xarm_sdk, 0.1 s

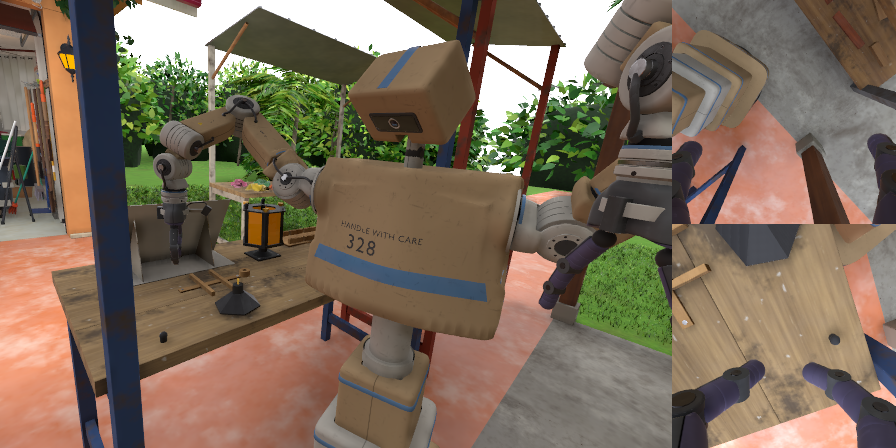R 160 -559 193, -1 -1 -100, 68 74 -1, 29, tips 0 -23 146, 0 22 147. L 315 284 359, 0 0 -100, 82 57 0, 126, tips 0 75 146, 0 -74 147. Base. Camera 689 164 515, -87 -43 -24, -46 88 9
right.set_servo_cartesian([159.9, -559.1, 192.9, -179.3, 0.0, 137.4])
right.set_gripper_position(197)
right.move_thumb(0.0, -23.3, 146.4)
right.move_index(0.0, 22.5, 146.5)
left.set_servo_cartesian([315.0, 283.7, 359.2, 179.9, 0.1, 125.0])
left.set_gripper_position(850)
left.move_thumb(0.0, 75.0, 146.2)
left.move_index(0.0, -74.0, 146.6)
base.move(0.0, 0.0, 0.0)

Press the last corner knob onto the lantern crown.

right.set_servo_cartesian([194.5, -532.6, 155.3, -179.8, 0.2, 148.9])
right.move_index(0.0, 22.1, 146.5)
left.set_servo_cartesian([314.8, 283.5, 359.3, 179.9, 0.1, 125.0])
left.move_thumb(0.0, 75.0, 146.1)
base.move(0.0, 0.1, 0.0)
